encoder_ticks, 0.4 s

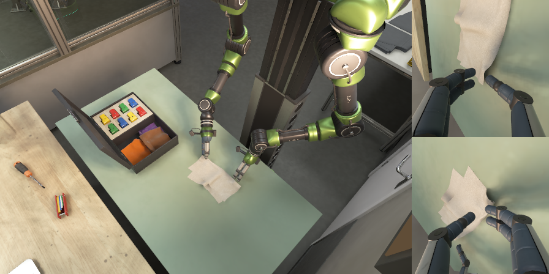R joints -17 -32 96 95 -30 71, 314 -56 902, 34 36 -87, -56 -66 -50, 18, tips 0 -18 146, 12 17 147, -12 17 146. L joints -43 -34 106 -1 -69 51, 278 138 899, 68 8 -73, -72 -13 -68, 18, tips 0 18 145, 12 -17 147, -12 -17 146. Torso joints 841. Base. Camera 801 423 2084, -39 -39 -83, -74 68 3
1855,1685,3138,3130,1710,2854,18,0,-18,146,12,17,147,-12,17,146,1564,1658,3258,2036,1264,2633,18,0,18,145,12,-17,147,-12,-17,146,841,0,0,2048

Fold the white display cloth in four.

1882,1766,3180,2729,1544,3170,17,0,-18,146,12,17,147,-12,16,147,1775,1700,3278,2108,1156,2370,18,0,19,145,12,-17,146,-12,-17,146,841,0,0,2048
